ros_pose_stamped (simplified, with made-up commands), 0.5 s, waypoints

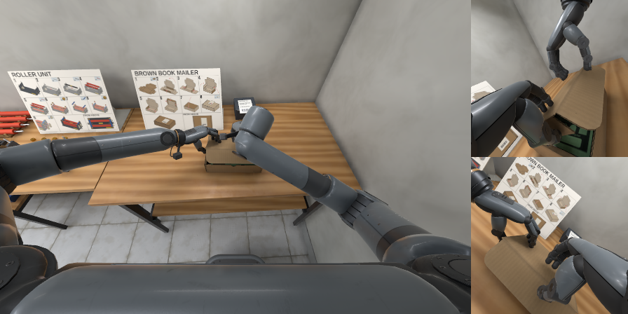R 532 -9 162, -4 5 -100, 98 19 -3, 46, tips 17 16 124, 26 78 124, 6 78 125, -15 78 121. L 571 99 111, 11 -45 -89, -64 65 -41, 47, tips 16 -15 124, 27 -79 125, 6 -77 124, -15 -72 121. Base. Head 0 54. Camera 123 2 646, 59 0 -81, 0 -100 0
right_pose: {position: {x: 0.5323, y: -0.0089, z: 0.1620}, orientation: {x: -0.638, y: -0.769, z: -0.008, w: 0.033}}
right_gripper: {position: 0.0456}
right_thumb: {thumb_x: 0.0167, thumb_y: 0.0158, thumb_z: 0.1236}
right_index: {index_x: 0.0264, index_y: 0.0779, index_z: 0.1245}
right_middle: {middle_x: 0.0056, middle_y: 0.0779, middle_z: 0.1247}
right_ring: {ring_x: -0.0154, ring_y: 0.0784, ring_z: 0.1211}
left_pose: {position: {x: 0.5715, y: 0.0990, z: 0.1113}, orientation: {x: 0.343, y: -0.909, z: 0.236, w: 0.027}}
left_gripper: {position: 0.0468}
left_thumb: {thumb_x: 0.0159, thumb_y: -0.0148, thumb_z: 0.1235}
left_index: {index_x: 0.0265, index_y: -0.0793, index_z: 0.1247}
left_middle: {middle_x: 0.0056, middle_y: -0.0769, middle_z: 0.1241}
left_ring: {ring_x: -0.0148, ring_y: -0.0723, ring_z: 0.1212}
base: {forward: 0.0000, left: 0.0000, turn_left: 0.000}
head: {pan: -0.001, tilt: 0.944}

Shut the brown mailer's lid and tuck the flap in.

right_pose: {position: {x: 0.5249, y: -0.0089, z: 0.1481}, orientation: {x: -0.638, y: -0.769, z: -0.007, w: 0.033}}
right_gripper: {position: 0.0458}
right_thumb: {thumb_x: 0.0170, thumb_y: 0.0165, thumb_z: 0.1233}
right_index: {index_x: 0.0261, index_y: 0.0781, index_z: 0.1245}
right_middle: {middle_x: 0.0056, middle_y: 0.0786, middle_z: 0.1243}
right_ring: {ring_x: -0.0154, ring_y: 0.0786, ring_z: 0.1205}
left_pose: {position: {x: 0.6169, y: 0.0999, z: 0.1467}, orientation: {x: 0.297, y: -0.934, z: 0.197, w: 0.001}}
left_gripper: {position: 0.0456}
left_thumb: {thumb_x: 0.0170, thumb_y: -0.0158, thumb_z: 0.1237}
left_index: {index_x: 0.0263, index_y: -0.0773, index_z: 0.1247}
left_middle: {middle_x: 0.0056, middle_y: -0.0785, middle_z: 0.1241}
left_ring: {ring_x: -0.0158, ring_y: -0.0782, ring_z: 0.1212}
base: {forward: 0.0001, left: 0.0000, turn_left: 0.000}
